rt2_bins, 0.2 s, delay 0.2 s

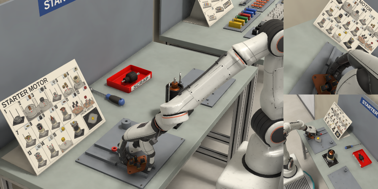R 453 301 33, 0 0 -100, 100 -1 0, 70, tips 22 21 177, 33 112 178, 9 112 178, -14 58 85, -30 58 77. Base. Camera -232 1410 1109, 44 -74 -51, -86 -52 0

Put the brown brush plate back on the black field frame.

0 128 128 156 128 128 128 153 128 128 128 128 128 128 128 128 128 128 129 127 128 128 127 128 128 128
